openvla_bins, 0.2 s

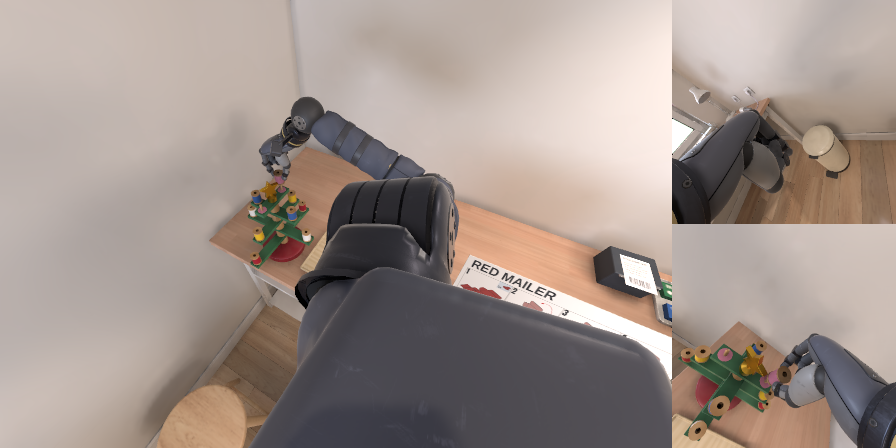R -161 -140 733, 0 61 79, -90 -35 27, 10, tips 15 30 124, 15 66 125, 7 45 63, -10 43 55, -22 42 50. L -405 701 299, -25 62 74, 96 8 27, 0, tips 21 -44 80, 18 -48 125, 6 -43 74, -10 -40 66, -22 -39 60. Base. Head -71 52. Camera 785, 0 -61 -79

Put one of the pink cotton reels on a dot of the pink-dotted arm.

128 131 129 128 128 128 0 128 128 128 128 128 128 128 128 128 128 128 128 128 128 128 128 128 128 128 128 128 0 128 128 128 128 128 128 128 128 128 128 128 128 128 128 128 128 128 128 128 128
